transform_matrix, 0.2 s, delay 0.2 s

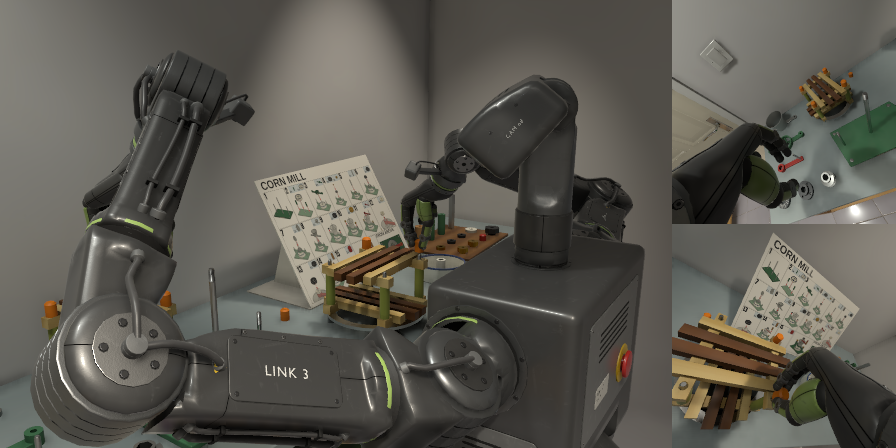R 401 -378 162, 2 -1 -100, 93 -36 2, 10, tips 14 32 125, 23 53 125, 6 60 125, -10 43 57, -21 42 52. L 383 293 308, 0 0 -100, -100 -10 0, 32, tips 15 -23 124, 24 -71 125, 7 -70 125, -10 -40 66, -21 -39 60. Base. Camera -232 742 545, 58 -77 -26, -80 -59 -2
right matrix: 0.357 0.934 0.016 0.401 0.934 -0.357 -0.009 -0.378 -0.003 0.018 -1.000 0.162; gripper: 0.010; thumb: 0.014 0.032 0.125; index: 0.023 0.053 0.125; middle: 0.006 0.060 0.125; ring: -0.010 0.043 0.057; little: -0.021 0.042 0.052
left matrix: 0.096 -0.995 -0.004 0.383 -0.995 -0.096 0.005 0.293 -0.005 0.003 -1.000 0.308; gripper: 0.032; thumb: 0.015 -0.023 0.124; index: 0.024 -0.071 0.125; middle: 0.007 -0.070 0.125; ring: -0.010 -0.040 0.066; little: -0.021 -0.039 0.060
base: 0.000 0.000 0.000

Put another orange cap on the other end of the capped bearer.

right matrix: 0.357 0.934 0.022 0.403 0.934 -0.356 -0.013 -0.380 -0.004 0.025 -1.000 0.153; gripper: 0.000; thumb: 0.014 0.039 0.123; index: 0.024 0.053 0.124; middle: 0.006 0.053 0.122; ring: -0.010 0.043 0.056
left matrix: 0.096 -0.995 -0.004 0.383 -0.995 -0.096 0.004 0.293 -0.005 0.004 -1.000 0.308; middle: 0.006 -0.070 0.125; little: -0.021 -0.039 0.059
